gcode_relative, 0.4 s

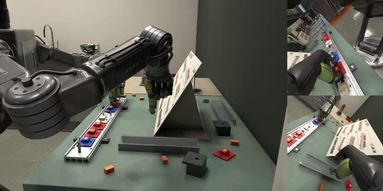R 485 -247 141, -1 -1 -100, 39 92 -1, 15, tips 15 25 124, 15 68 125, 7 43 74, -10 40 66, -21 39 60. L 402 153 42, -1 0 -100, 36 93 0, 16, tips 16 -26 124, 15 -68 125, 6 -45 64, -10 -41 58, -22 -40 53. Base. Camera 306 -889 368, 22 94 -28, 97 -22 0

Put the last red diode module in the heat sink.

T1 G91 G1 X86.7 Y-43.2 Z-4.1 A0.0 B0.0 C-16.7 S15.2
T2 G91 G1 X0.2 Y0.4 Z42.9 A0.3 B-0.4 C0.0 S16.4
T2 M100 (thumb) -1.0 0.1 -0.1
T2 M100 (index) -0.9 -0.2 -0.1
T2 M100 (middle) 0.0 2.0 6.7
T2 M100 (ring) 0.1 -0.9 4.3
T2 M100 (little) 0.7 1.7 1.9
